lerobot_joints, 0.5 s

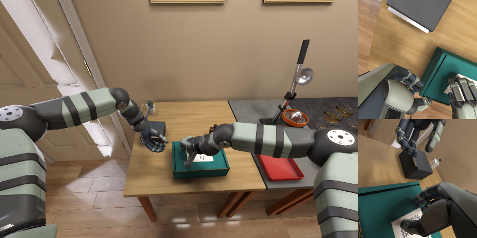R joints 98 22 72 105 45 22 -51, 496 21 96, 2 2 -100, 78 63 3, 36, tips 13 15 105, 17 63 105, 3 64 105, -10 64 102. L joints 109 39 66 91 58 -39 55, 488 116 157, -14 -90 -40, 8 -42 90, 20, tips 13 -23 104, 18 -56 105, 4 -56 105, -10 -56 102. Torso joints 717. Base. Head 7 45. Camera 136 12 663, 70 9 -71, 12 -99 0
{"right_j1.pos": 98.4, "right_j2.pos": 21.6, "right_j3.pos": 72.4, "right_j4.pos": 104.9, "right_j5.pos": 44.6, "right_j6.pos": 22.3, "right_j7.pos": -51.4, "right_grip.pos": 44, "right_thumb_x.pos": 13.0, "right_thumb_y.pos": 15.4, "right_thumb_z.pos": 104.6, "right_index_x.pos": 17.1, "right_index_y.pos": 63.4, "right_index_z.pos": 105.3, "right_middle_x.pos": 3.4, "right_middle_y.pos": 64.1, "right_middle_z.pos": 105.2, "right_ring_x.pos": -10.1, "right_ring_y.pos": 64.2, "right_ring_z.pos": 102.4, "left_j1.pos": 108.5, "left_j2.pos": 39.5, "left_j3.pos": 65.6, "left_j4.pos": 90.6, "left_j5.pos": 58.4, "left_j6.pos": -38.5, "left_j7.pos": 54.9, "left_grip.pos": 25, "left_thumb_x.pos": 12.8, "left_thumb_y.pos": -23.0, "left_thumb_z.pos": 104.3, "left_index_x.pos": 17.5, "left_index_y.pos": -55.9, "left_index_z.pos": 104.9, "left_middle_x.pos": 3.6, "left_middle_y.pos": -55.6, "left_middle_z.pos": 105.4, "left_ring_x.pos": -10.1, "left_ring_y.pos": -56.5, "left_ring_z.pos": 102.3, "t1.pos": 717.4, "forward.pos": 0.0, "left.pos": 0.0, "turn_left.pos": 0.0, "pan.pos": 7.0, "tilt.pos": 44.7}

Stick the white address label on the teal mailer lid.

{"right_j1.pos": 97.1, "right_j2.pos": 21.1, "right_j3.pos": 71.4, "right_j4.pos": 104.0, "right_j5.pos": 43.0, "right_j6.pos": 23.2, "right_j7.pos": -52.5, "right_grip.pos": 44, "right_thumb_x.pos": 12.8, "right_thumb_y.pos": 15.4, "right_thumb_z.pos": 104.6, "right_index_x.pos": 17.1, "right_index_y.pos": 63.3, "right_index_z.pos": 105.3, "right_middle_x.pos": 3.3, "right_middle_y.pos": 63.8, "right_middle_z.pos": 105.4, "right_ring_x.pos": -10.1, "right_ring_y.pos": 64.0, "right_ring_z.pos": 102.4, "left_j1.pos": 108.5, "left_j2.pos": 39.4, "left_j3.pos": 65.5, "left_j4.pos": 90.3, "left_j5.pos": 58.4, "left_j6.pos": -38.7, "left_j7.pos": 54.8, "left_grip.pos": 25, "left_thumb_x.pos": 12.8, "left_thumb_y.pos": -23.1, "left_thumb_z.pos": 104.2, "left_index_x.pos": 17.6, "left_index_y.pos": -56.1, "left_index_z.pos": 105.1, "left_middle_x.pos": 3.6, "left_middle_y.pos": -55.8, "left_middle_z.pos": 105.4, "left_ring_x.pos": -10.1, "left_ring_y.pos": -56.6, "left_ring_z.pos": 102.3, "t1.pos": 717.5, "forward.pos": -0.1, "left.pos": 0.0, "turn_left.pos": 0.0, "pan.pos": 7.0, "tilt.pos": 44.7}
